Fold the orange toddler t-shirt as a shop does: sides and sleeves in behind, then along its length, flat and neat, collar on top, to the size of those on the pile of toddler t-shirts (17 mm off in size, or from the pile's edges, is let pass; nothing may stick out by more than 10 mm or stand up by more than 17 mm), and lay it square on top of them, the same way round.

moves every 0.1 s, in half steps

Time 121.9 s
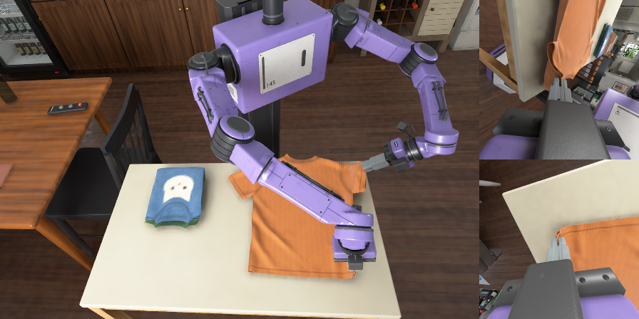C550 R555717328517598498402517510002e481640378 L578707402421560509440420506003e635666480

R484492501501500489500 L453468506497500470500
R484492501501500489500 L454468504497498470500e504474487
R484492501499500488500 L453472506497498470500e502476483
R481492502499500488500 L451472505495500469500e498476477
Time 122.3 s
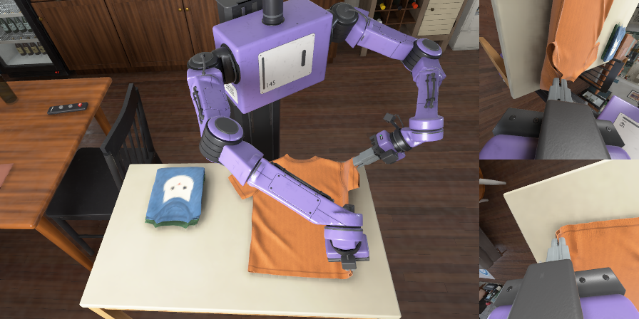C550 R553716328523597498403523510002e475639376 L571702403431572507428431507003e636661478

R483492503499500488500 L449474504496500467500e495472469
R481492502499500488500 L449474504496500467500
R481494502499500488500 L448478506497500465500
R481496502499500488500 L448478506497500465500
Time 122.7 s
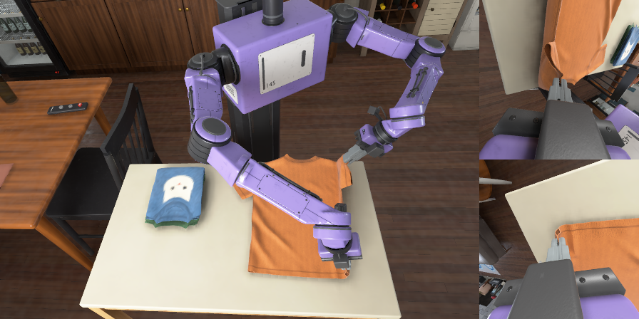C550 R550715328529596497405529510002e468638376 L563698404445583506417444508003e635657473

R481496502499500488500 L446484505497500465500
R481498502499498488500 L446490505497500465500
R479500501499498488500 L446500505497500465500e468470442
R479504501499500488500 L448510506497500465500
